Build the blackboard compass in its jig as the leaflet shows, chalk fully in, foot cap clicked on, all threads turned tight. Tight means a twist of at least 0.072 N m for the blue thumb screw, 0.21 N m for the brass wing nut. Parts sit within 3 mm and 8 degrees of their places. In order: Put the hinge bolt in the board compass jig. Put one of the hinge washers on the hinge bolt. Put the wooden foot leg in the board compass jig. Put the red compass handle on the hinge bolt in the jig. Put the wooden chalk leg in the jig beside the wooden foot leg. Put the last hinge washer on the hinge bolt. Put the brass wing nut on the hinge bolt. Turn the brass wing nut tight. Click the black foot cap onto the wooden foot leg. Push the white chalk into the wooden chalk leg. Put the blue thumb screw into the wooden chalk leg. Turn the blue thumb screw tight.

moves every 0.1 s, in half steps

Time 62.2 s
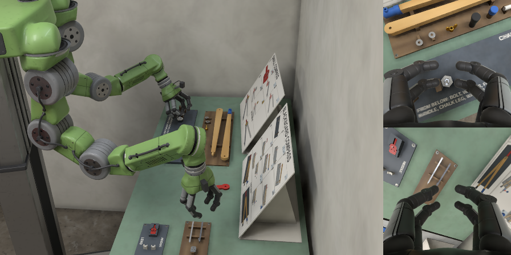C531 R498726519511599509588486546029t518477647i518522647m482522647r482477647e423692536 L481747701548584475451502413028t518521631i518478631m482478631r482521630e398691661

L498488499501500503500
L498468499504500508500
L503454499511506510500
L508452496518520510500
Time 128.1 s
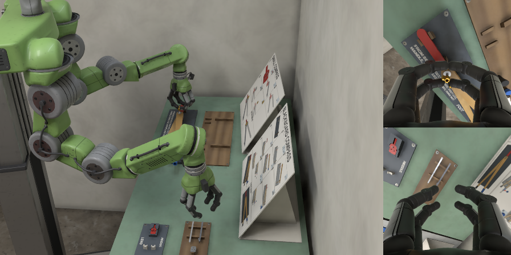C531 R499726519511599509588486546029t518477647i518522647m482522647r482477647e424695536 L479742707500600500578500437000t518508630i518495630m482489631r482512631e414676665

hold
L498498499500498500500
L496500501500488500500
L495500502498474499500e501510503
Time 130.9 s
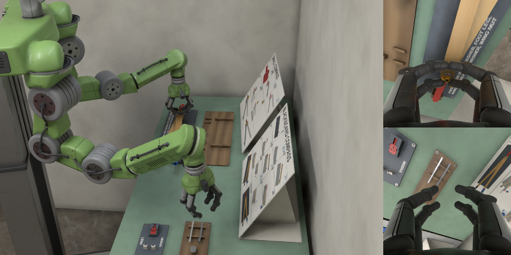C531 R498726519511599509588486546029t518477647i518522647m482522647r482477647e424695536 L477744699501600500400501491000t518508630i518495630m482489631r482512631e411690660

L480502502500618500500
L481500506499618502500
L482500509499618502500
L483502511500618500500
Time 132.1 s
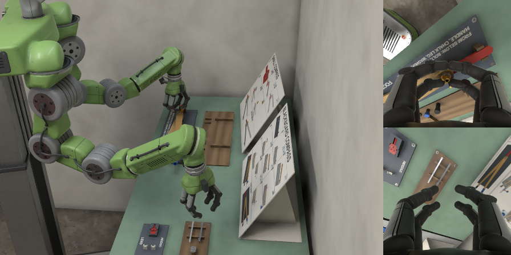C531 R499726519511599509588486546029t518477647i518522647m482522647r482477647e424695536 L474745707501600499575500566000t518508630i518495630m482488631r482512630e411700664

L514500509502618501500
L515500505503618499500
L516500501501618498500
L515500499501610498500
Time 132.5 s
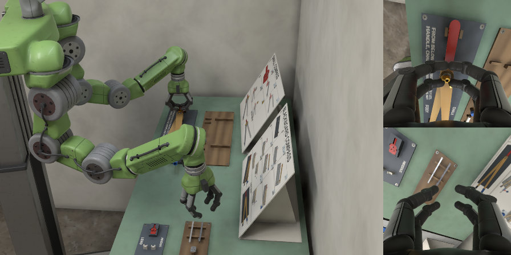C531 R499726519511599509588486546029t518477647i518522647m482522647r482477647e424695536 L477745708500600499599500489000t518508630i518495630m482488631r482512630e415702666

L509500499501570498500
L503500499500528500500
hold
hold
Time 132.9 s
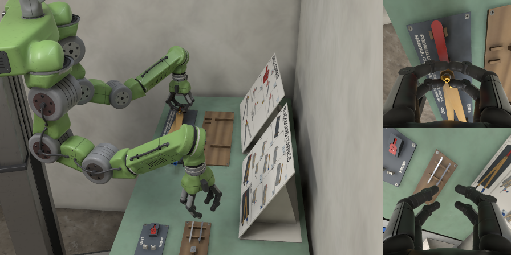C531 R499726519511599509588486546029t518477647i518522647m482522647r482477647e424695536 L478745708500600499595500468000t518508630i518495630m482489631r482512630e417703667

L498500499501500498500i500502499
Lt500504500i500496500m500499499r500501499
Lt500513502i500485501m500490500r500509500
Lt500518500i500478500m500484500r500515500
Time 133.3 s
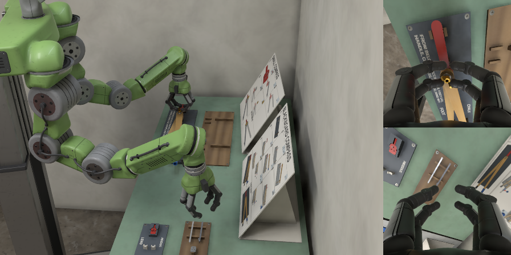C531 R499726519511599509588486546029t518477647i518522647m482522647r482477647e424695536 L478745708501600499595499468012t518516631i518488630m482485630r482516630e416703667

Lt500516500i500481500r500514500
Li500488500r500509500
Lm500496500
hold
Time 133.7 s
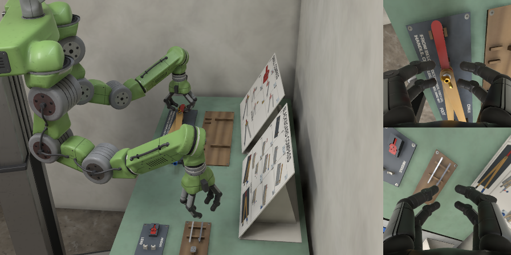C531 R499726519511599509588486546029t518477647i518522647m482522647r482477647e424695536 L478745708501600499595499468040t518528631i518473630m482473631r482527630e416703667

hold
hold
hold
hold
L496498499500492500500
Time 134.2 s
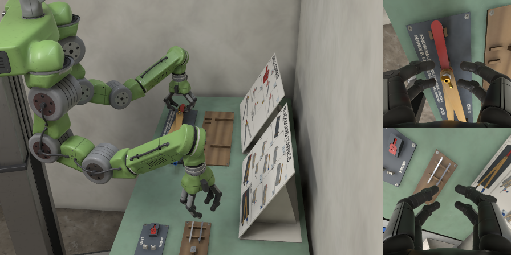C531 R499726519511599509588486546029t518477647i518522647m482522647r482477647e424695536 L478745708501600499595499468040t518528631i518472630m482472631r482527630e416703667

L491498501500454500500
L485500501500410500500
L481498500500388500500
L479500495499382502500
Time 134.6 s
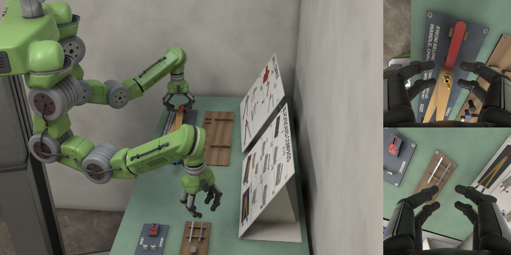C531 R499726519511599509588486546029t518477647i518522647m482522647r482477647e424695536 L476745708501600500598499519040t518528631i518472630m482472631r482527630e414702666

L482498492499382502500
L485500488500382500500
L488498485500384500500
L491498482500382500500
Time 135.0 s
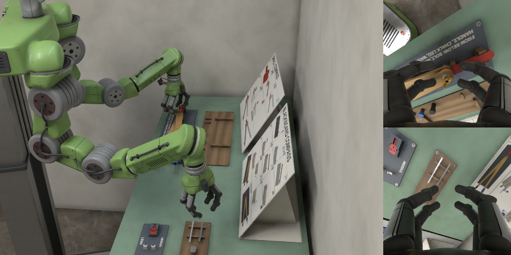C531 R499726519511599509588486546029t518477647i518522647m482522647r482477647e424695536 L473745706501600500552500586040t518528631i518472631m482472631r482527630e410699663

L494498481498382499500
L496500482497382501500
L500500483497384501500e498486493
L505498485499382502500
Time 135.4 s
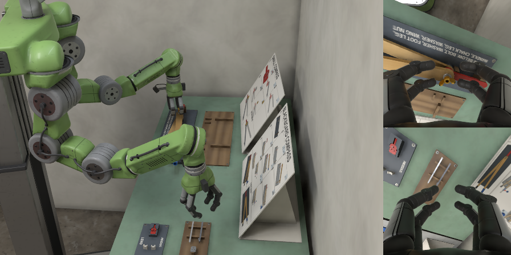C531 R498726519511599509588486546029t518477647i518522647m482522647r482477647e424695536 L472745702500600499471501596040t518528631i518472631m482472631r482527630e408695661

L509498486500382500500
L511498487500382500500
L512500489500382500500
L515498493500382500500
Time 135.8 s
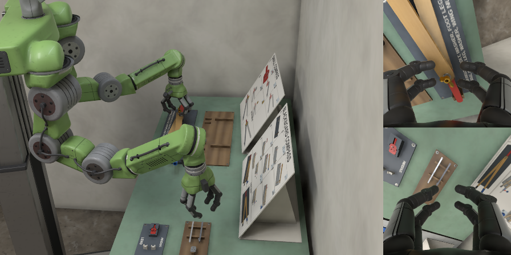C531 R499726519511599509588486546029t518477647i518522647m482522647r482477647e424695536 L474745700500600500414500552040t518528631i518472631m482472631r482527630e409691660

L516498497498382499500
L516498501498384499500
L516498503500382500500
L513498506500382500500e514486507
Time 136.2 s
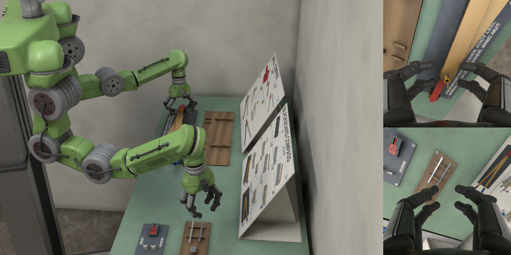C531 R499726519511599509588486546029t518477647i518522647m482522647r482477647e424695536 L478745700500600499408500461040t518528631i518472631m482472631r482527630e412685661

L511498510501382498500e514494509
L508500513500382500500e513498511
L507498515500382500500e513492511
L502498518500382500500e509494510
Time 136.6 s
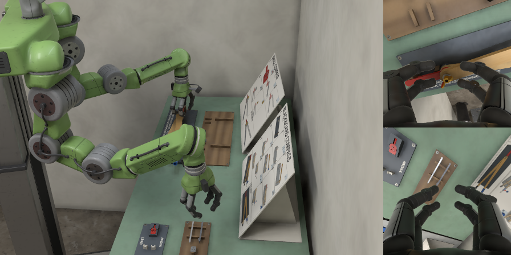C531 R499726519511599509588486546029t518477647i518522647m482522647r482477647e424695536 L480745702500600499458499409040t518528631i518472631m482472631r482527630e414684663

L498498518500382500500e506496508
L494500517500382500500e504498508
L492498516500382500500e500500506
L489498513500384500500e498496506
